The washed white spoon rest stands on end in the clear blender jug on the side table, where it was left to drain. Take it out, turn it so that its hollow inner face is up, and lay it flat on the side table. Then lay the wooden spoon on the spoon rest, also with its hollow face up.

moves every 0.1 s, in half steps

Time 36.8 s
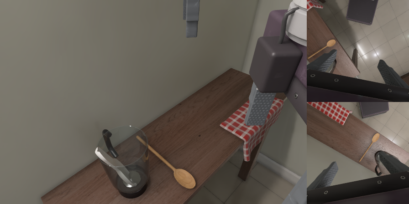C540 R517547375500600500495500400110e567513355 L530556285500600500495500400110e586493255

R503498497500500500460 L503498497
R500500494500500500460
R496504493500498503460
R479522479499492507471
R455544458496482513500
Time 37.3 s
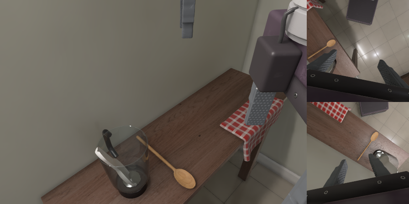C540 R513551372497600499499499400058e569510353 L530556285500600500495500400110e586493255

R436560442496476518500
R426570435496474521500
R422572434494472523500
R421572432493472521500
R422572434493472521500
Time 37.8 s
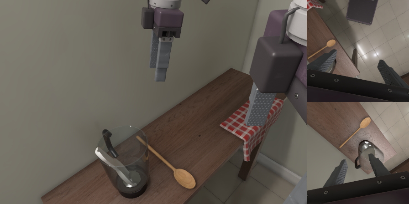C540 R493571356481598491524496403058e568508347 L530556285500600500495500400110e586493255

R422572434494472523500
R423572432493472524500
R422572431493472524500
R422570434494474523500
R423568435494474523500
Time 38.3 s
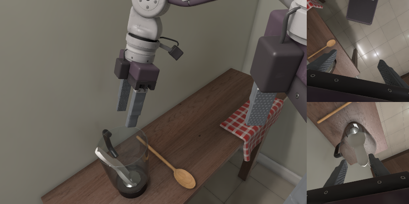C540 R472590338467592479548497412058e559519343 L530556285500600500495500400110e586493255

R436558445494478520500
R455542458496484516500
R474522475499490510500
hold
hold
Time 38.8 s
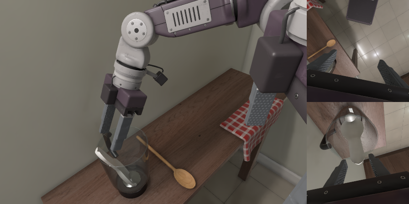C540 R464598331462589474557500418058e553530342 L530556285500600500495500400110e586493255

R501498499499500501500
hold
hold
R499502499499498501500
R496510499497498506500
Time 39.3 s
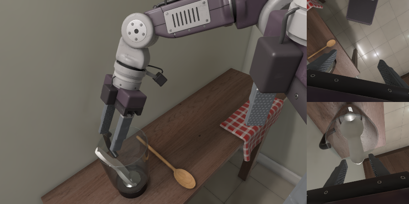C540 R463599331461588472558500419058e553531342 L530556285500600500495500400110e586493255

R492520494496498507500
R487528490496496504500
R486532489497496503500
R484534487
R489526489500500503500
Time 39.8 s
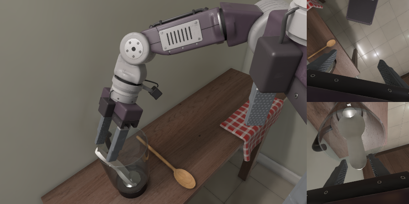C540 R459608328459586469560499420058e550539342 L530556285500600500495500400110e586493255

R494516492
R499506496
hold
hold
L500500500
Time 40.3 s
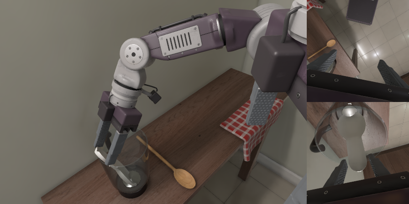C540 R458609328458585469560500420058e549541342 L530556285500600500495500400110e586493255

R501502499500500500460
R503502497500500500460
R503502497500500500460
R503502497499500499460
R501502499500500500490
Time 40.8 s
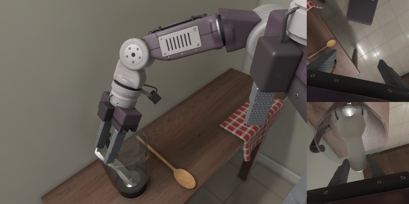C540 R458609328458585469560500420046e549541342 L530556285500600500495500400110e586493255

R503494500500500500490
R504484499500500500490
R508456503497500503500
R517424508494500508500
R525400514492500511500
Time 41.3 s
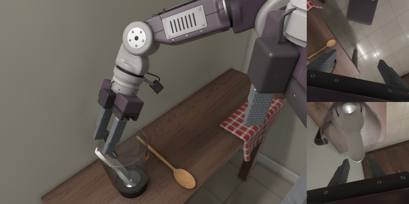C540 R460598329455583467559500420046e552532343 L529556285500600500495500400110e586493255

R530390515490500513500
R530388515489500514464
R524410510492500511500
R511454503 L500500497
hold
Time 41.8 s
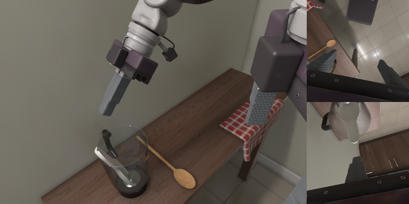C540 R465577332447576462559500419000e563515345 L530556285500600500495500400110e586494255

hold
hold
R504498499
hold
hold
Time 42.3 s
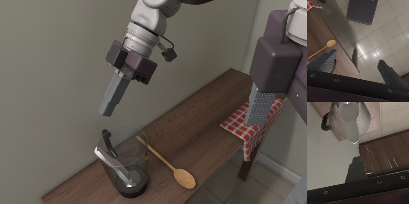C540 R465577332448576462559500419000e562515346 L530556285500600500495500400110e586493255

R500518497503500497540
R497544497504502493540
R493576496508502489540
R493594496511502486540
R494584497510502487522
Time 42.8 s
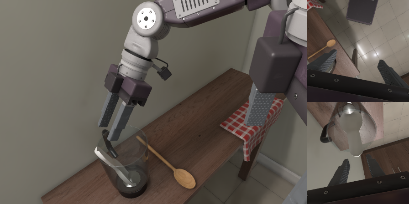C540 R463595331455583467558500419057e557523344 L529556285500600500495500400110e586493255

R496556499506504492500
R500526497
R503506497503500500500
hold
hold
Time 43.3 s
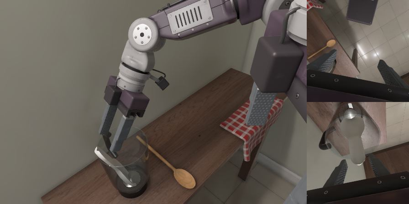C540 R463600331457585470557500418058e554528343 L530556285500600500495500400110e586493255

hold
hold
R503496500
R504496499
hold
hold
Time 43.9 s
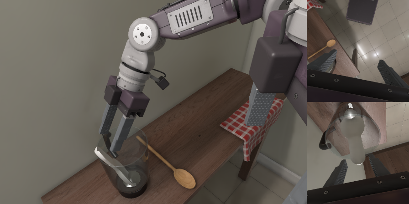C540 R463600331457585470557500418058e554528343 L530556285500600500495500400110e586493255

hold
R497510494500500500496
R490522490
R483534486
R482540484
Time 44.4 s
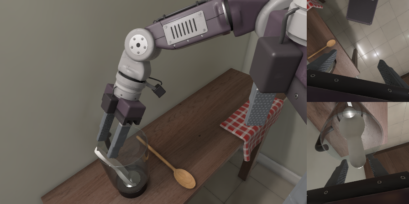C540 R460606329457585470558500418054e552533342 L530556285500600500495500400110e586493255

R486530486
R491516492
hold
R501502499
hold
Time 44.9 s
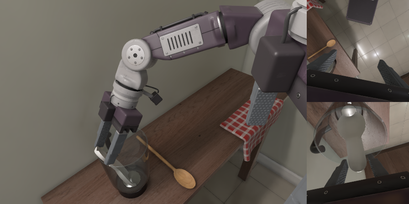C540 R458609328456585470557500418054e550539342 L530556285500600500495500400110e586493255

hold
R501502499
hold
R503502500500500500460
R503502500500500500460
R501502499500500500460
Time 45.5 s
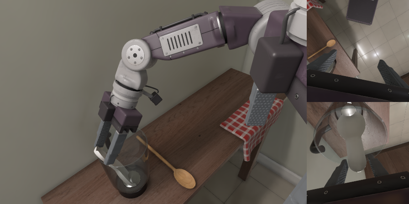C540 R458609328456585469557500418053e550539342 L530556285500600500495500400110e586493255

R501504499501500499460
R503504497501500499490
R504504499500500500490
R504504499500500500490
hold
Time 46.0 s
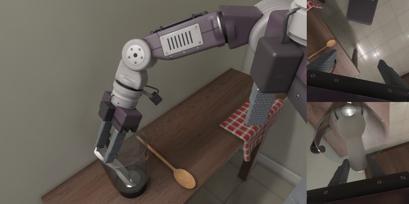C540 R458609328456584469557500418045e550539342 L530556285500600500495500400110e586493255

R501502499
R503492500
R506476500500500500500
R513442504497500506500
R521414510493500510500
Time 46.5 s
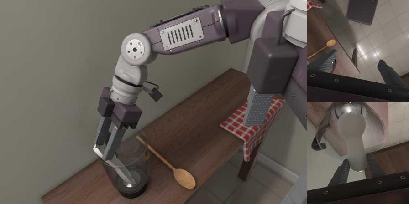C540 R458604328455584469557500418045e552534342 L529556285500600500495500400110e586493255

R528392514490500513500
R530386515490498516500
R530386515492498514500
R530386513492500511500
R528388508492500511500
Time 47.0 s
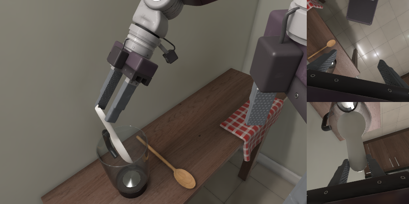C540 R466575332445575462557500418045e564512346 L530556285500600500495500400110e586493255

R527394507493500510500
R524418504496500507500
R517444503497500506500
R507472499
R501490499
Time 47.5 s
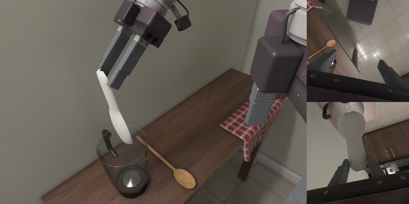C540 R470556334441570459557500418045e572505346 L530556285500600500495500400110e586493255

hold
hold
R514496508499510499500
R530496521500522497500
R548498537501536496500
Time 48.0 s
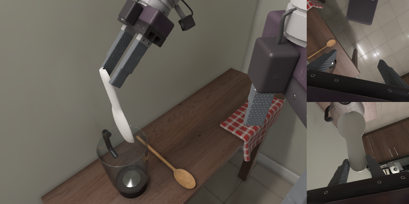C540 R472557336439570463551499414045e576501345 L529556285500600500495500400110e586493255

R564498549501548493500
R571498556500556492500
R572500558500558492500
R569502555501556490500
R567500552501552490500
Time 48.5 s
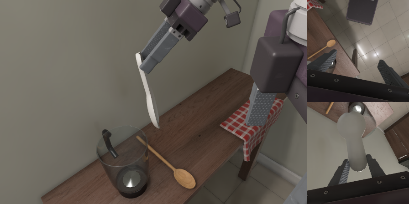C540 R490557351433574496504498400045e596490340 L530556285500600500495500400110e586494255

R562500551500550492500
R560502548499548493500
R554504542500548494500
R550510538500550494500
R544520532497552494500
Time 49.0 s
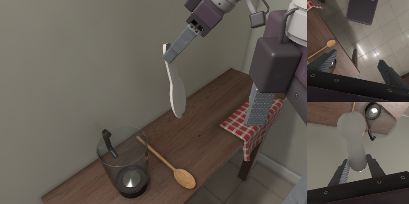C540 R505559363443578524460498408045e604488337 L530556285500600500495500400110e585494255

R537528528496554496500
R528538523496556496500
R520548514494558497500
R516554507493558499500
R513556504493558499500
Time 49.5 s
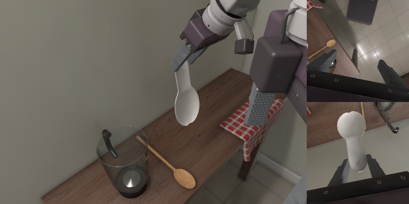C540 R512571369463582544420496440045e595490335 L530556285500600500495500400110e586494255

R513556501492558497500
R513556501490558499500
R513556501492556500500
R513556501493556499500
R513558499493556499500
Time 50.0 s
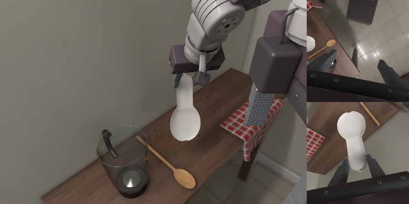C540 R514587370491586550401496490045e577499335 L530556285500600500495500400110e586493255

R513558499492556500500
R513556499492556500500
R511556497492556497500
R511558497493554499500
R511560500494548500500
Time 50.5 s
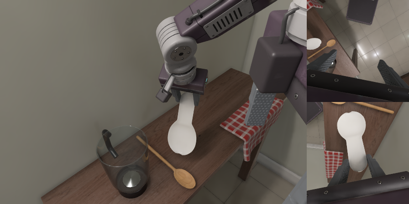C540 R517603369518589541409499542045e562514338 L530556285500600500495500400110e586493255

R517558511493530501500
R523554525493512504500
R531540540489502509500
R537528548483500511500
R540524554477500514500
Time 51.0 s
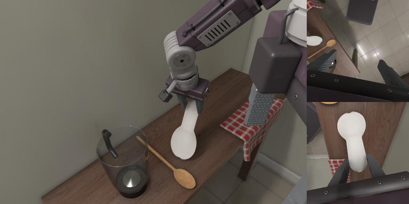C540 R523617378518594529416500555046e562516347 L530556285500600500495500400110e586493255

R538528555472500517500
R537536556468500518500
R540544556468502518500
R537552554466502520500
R535558549465502521500
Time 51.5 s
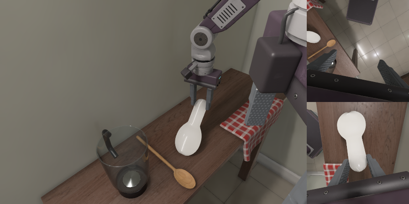C540 R533629393502600499417502556046e570517367 L530556285500600500495500400110e586493255

R531566545465502521500
R527572538463500523500
R521574530463500523500
R517572523465500521500
R513564516468500518500
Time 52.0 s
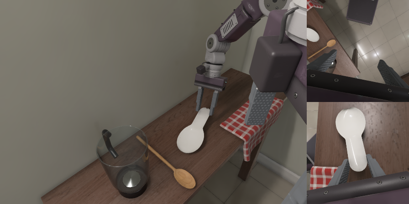C540 R540648403482591464417506555046e578541391 L530556285500600500495500400110e586493255

R509552508473500516500
R506532503483500511500
R503516500490500507500
R501506499
hold
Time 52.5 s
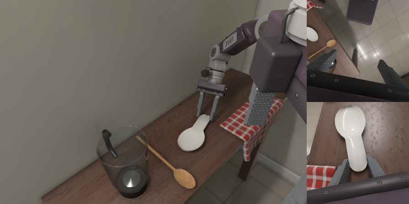C540 R541657404474582449416507554045e583560396 L530556285500600500495500400110e586493255

hold
R500498497501502499516
hold
hold
R503498497
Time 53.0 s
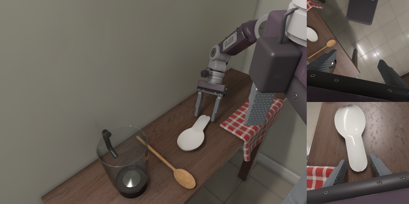C540 R540657404475583450416507555061e583559396 L530556285500600500495500400110e586494255

R503496497
R503482503
R500466503503498500500
R483452497513488501500
R458446489524474504500
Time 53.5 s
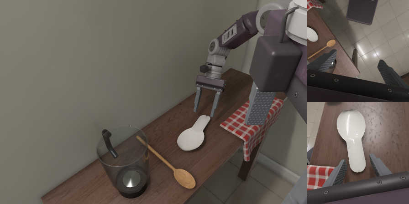C540 R538649405477586454413503550061e581552395 L530556285500600500495500400110e586493255

R429464475537460506500
R409486463547450507500
R398498461552446507500
R395498461552446507500
R394496462552446507500
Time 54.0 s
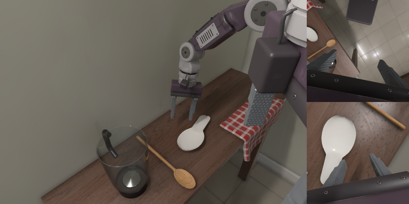C540 R512647395486598487401486501061e564540377 L529556285500600500495500400110e586494255

R394494462554446508500
R391492462552446510500
R391492462552446510500
R392494463551448508500
R395492463551450508500
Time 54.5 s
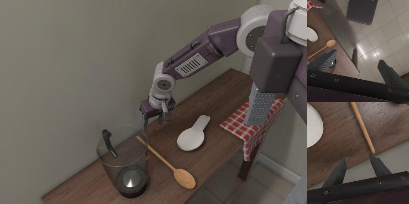C540 R483645385476594524415492448061e551545356 L530556285500600500495500400110e586493255

R418492472541460507500
R445494482527474507500
R475496494513488504500
R494498500504496501500
hold
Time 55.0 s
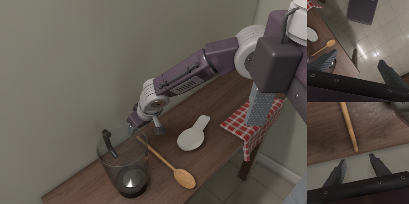C540 R472644382468588535426500433061e548553347 L530556285500600500495500400110e586493255

hold
hold
hold
R503514500500500500478
R503534500
R501550499
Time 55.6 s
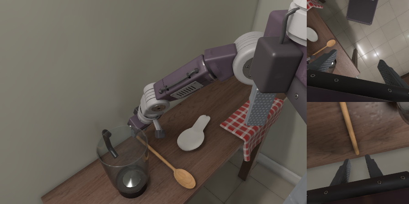C540 R472650382468588535426500433039e548556348 L530556285500600500495500400110e586493255

R501556499501500501500
R501544499
R501526499
hold
R504500499
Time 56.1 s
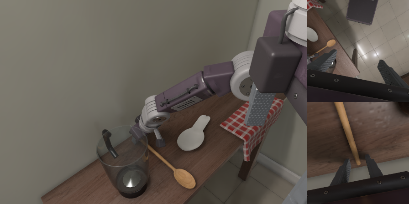C540 R472658382468588536426500433039e549567347 L530556285500600500495500400110e586493255

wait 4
R501496499
hold
hold
hold
R501498499500500500460
hold
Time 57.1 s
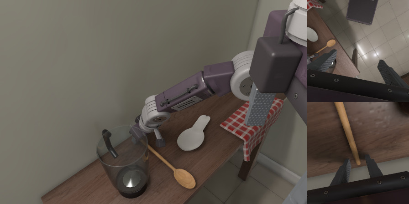C540 R472658382468588535426500433039e549567347 L530556285500600500495500400110e586493255

hold
hold
hold
hold
R503488497
R503476497
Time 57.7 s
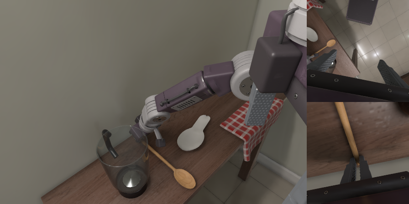C540 R472658382468588536426500433011e549566347 L530556285500600500495500400110e586493255

R511456500500504500500
R527434504500510500500
R555436518499524499500
R591466539499542499500
R613490553499554499500
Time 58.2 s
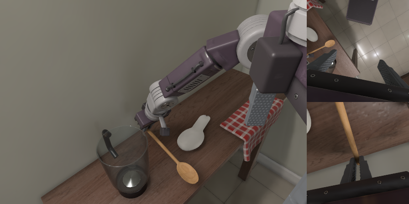C540 R483646386474588540415499447011e549546349 L530556285500600500495500400110e586493255

R622498559497558497500
R622500559497560497500
R622500559499560499500
R622500556499560499500
R623500555499560499500
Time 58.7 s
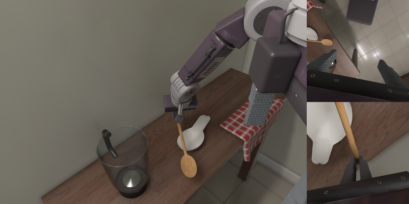C540 R514646402497589545400498497011e554536357 L530556285500600500495500400110e586493255

R623500555499560499500
R622498553499560499500
R616500551497556497500
R609506546497552497500
R582514534499540499500
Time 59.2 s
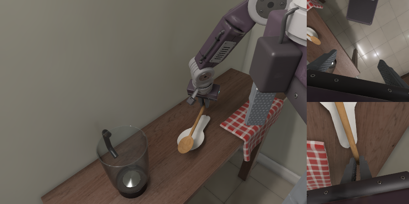C540 R545647416521590538412500548011e562533370 L530556285500600500495500400110e586493255

R545522517500522500500
R516520504
hold
R500500497500500500500
hold
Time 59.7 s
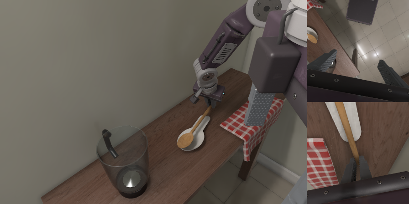C540 R550651418525590536418500557011e563537374 L529556285500600500495500400110e586493255

hold
R501504499
R500510500499498501500
R500518500
R500522500
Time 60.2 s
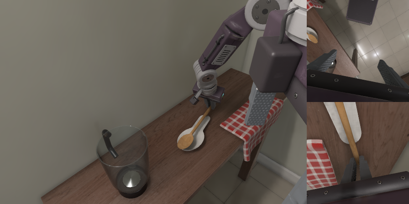C540 R550654419524590536417500556011e562539374 L530556285500600500495500400110e586493255

R500516497
R500508497
hold
R501500499
R501498499
hold
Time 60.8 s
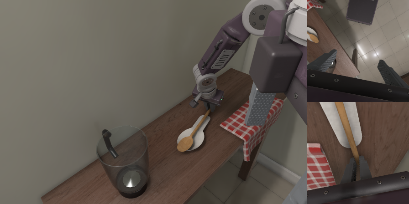C540 R550657419524590536417500556011e562541375 L530556285500600500495500400110e586493255

hold
R501498499500500500529
hold
hold
hold
R501494499
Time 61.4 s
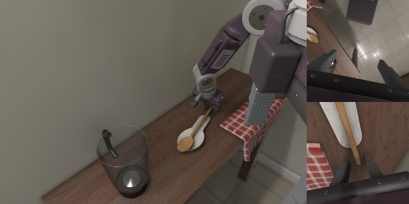C540 R550657419524590535417500556040e562541375 L530556285500600500495500400110e586493255

R503482497
R504466496
R513438484
R524410473
R532394465
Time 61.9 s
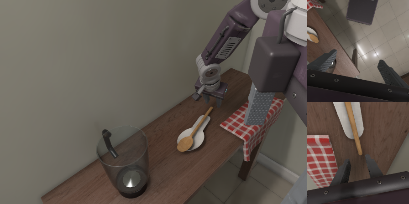C540 R552644416524590536417500556040e565529372 L529556285500600500495500400110e586493255

R535392462500500500500
R530414467
R523442477
R513470490
R504490496
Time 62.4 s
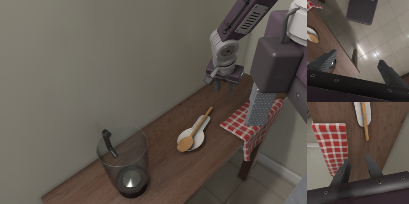C540 R559625409523590536417499556040e573511365 L530556285500600500495500400110e585494255

R501498499
hold
hold
hold
hold
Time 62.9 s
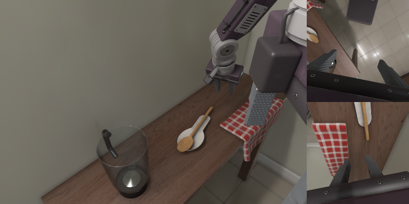C540 R558625409524590536417500556040e573512365 L530556285500600500495500400110e586493255

hold
hold
hold
hold
hold
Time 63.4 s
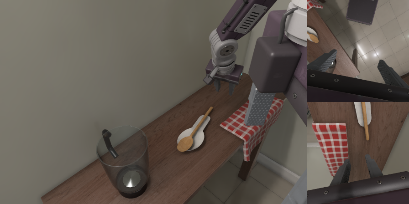C540 R558625410524590536417500556040e573512365 L530556285500600500495500400110e585494255

hold
hold
hold
hold
hold
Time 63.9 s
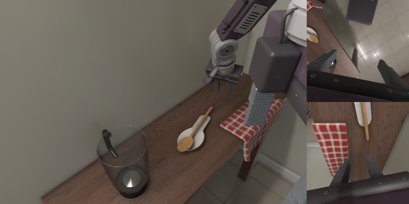C540 R558625409524590536417500556040e573512365 L530556285500600500495500400110e585494255

done
